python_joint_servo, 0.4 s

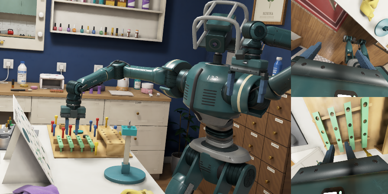R joints 91 70 -105 86 -88 75 -50, 462 -447 93, 1 1 -100, -92 39 0, 32. L joints 13 129 13 113 -44 97 -154, 297 349 418, 0 0 -100, 0 -100 0, 110. Torso joints 403. Base. Camera 1362 1088 603, -65 -74 -17, -76 64 10
right.servo_j([1.587, 1.214, -1.837, 1.508, -1.544, 1.313, -0.880])
right.gripper.move(0.032)
left.servo_j([0.221, 2.248, 0.235, 1.973, -0.766, 1.690, -2.683])
left.gripper.move(0.110)
torso.move(0.403)
base.move(0.000, 0.000, 0.000)

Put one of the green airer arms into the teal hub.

right.servo_j([1.532, 1.190, -1.854, 1.479, -1.551, 1.244, -0.890])
right.gripper.move(0.033)
left.servo_j([0.223, 2.238, 0.222, 1.994, -0.779, 1.673, -2.675])
torso.move(0.411)
